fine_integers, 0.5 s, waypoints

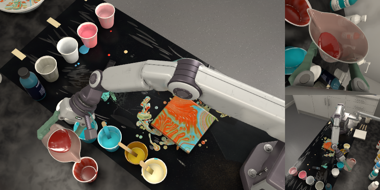R 567 313 138, 22 72 -66, 61 42 67, 75. Camera 219 381 954, 26 -34 -90, -80 -61 0
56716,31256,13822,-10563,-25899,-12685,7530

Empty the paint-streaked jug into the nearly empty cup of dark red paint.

56233,31802,13990,-9187,-27276,-13890,7300
